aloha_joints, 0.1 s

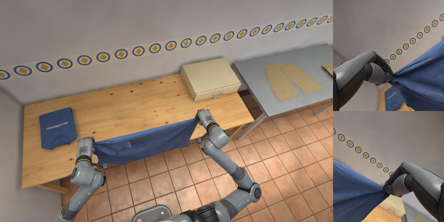R joints 5 72 22 133 53 -75 40, 536 -366 1484, 42 -2 -91, 91 -5 42, 0, tips 14 43 123, 23 45 123, 6 53 124, -13 47 121. L joints 29 50 -12 136 27 -87 45, 565 204 1443, 43 -3 -90, -90 5 -43, 0, tips 17 -43 124, 24 -58 123, 6 -52 126, -13 -49 120. Torso joints 932. Base. Camera 167 10 2379, 45 -22 -87, -31 -95 8
[0.513, 0.868, -0.206, 2.382, 0.479, -1.526, 0.779, 0.00, 0.017, -0.043, 0.124, 0.024, -0.058, 0.123, 0.006, -0.052, 0.126, -0.013, -0.049, 0.120, 0.095, 1.250, 0.383, 2.322, 0.931, -1.307, 0.691, 0.00, 0.014, 0.043, 0.123, 0.023, 0.045, 0.123, 0.006, 0.053, 0.124, -0.013, 0.047, 0.121, 0.932, 0.000, 0.000, 0.000]

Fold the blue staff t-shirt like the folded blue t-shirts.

[0.404, 0.879, -0.156, 2.428, 0.460, -1.512, 0.774, 0.00, 0.022, -0.077, 0.105, 0.023, -0.041, 0.116, 0.006, -0.038, 0.118, -0.013, -0.049, 0.121, 0.088, 1.244, 0.317, 2.344, 0.890, -1.266, 0.715, 0.00, 0.022, 0.077, 0.105, 0.022, 0.028, 0.114, 0.006, 0.043, 0.119, -0.012, 0.047, 0.121, 0.932, 0.000, 0.000, 0.000]
